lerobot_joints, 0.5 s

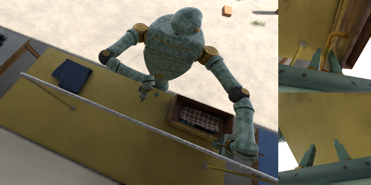R joints 100 25 -100 115 113 -97 30, 404 -60 194, 11 0 -99, 99 1 11, 51. L joints 105 43 -88 47 142 -137 -33, 564 439 313, -13 0 -99, -99 -1 13, 22. Torso joints 352. Base. Camera 759 -18 1073, -39 -9 -92, -36 93 6
{"right_j1.pos": 100.3, "right_j2.pos": 24.7, "right_j3.pos": -100.3, "right_j4.pos": 115.5, "right_j5.pos": 112.7, "right_j6.pos": -96.5, "right_j7.pos": 30.1, "right_grip.pos": 46, "left_j1.pos": 104.9, "left_j2.pos": 42.6, "left_j3.pos": -88.3, "left_j4.pos": 47.1, "left_j5.pos": 141.7, "left_j6.pos": -137.1, "left_j7.pos": -32.8, "left_grip.pos": 20, "t1.pos": 352.3, "forward.pos": 0.0, "left.pos": 0.0, "turn_left.pos": 0.0}

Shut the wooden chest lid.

{"right_j1.pos": 100.3, "right_j2.pos": 24.7, "right_j3.pos": -100.3, "right_j4.pos": 115.3, "right_j5.pos": 112.7, "right_j6.pos": -96.5, "right_j7.pos": 30.0, "right_grip.pos": 46, "left_j1.pos": 104.8, "left_j2.pos": 42.4, "left_j3.pos": -88.2, "left_j4.pos": 46.8, "left_j5.pos": 141.7, "left_j6.pos": -137.0, "left_j7.pos": -33.0, "left_grip.pos": 0, "t1.pos": 352.3, "forward.pos": 0.1, "left.pos": 0.0, "turn_left.pos": 0.0}
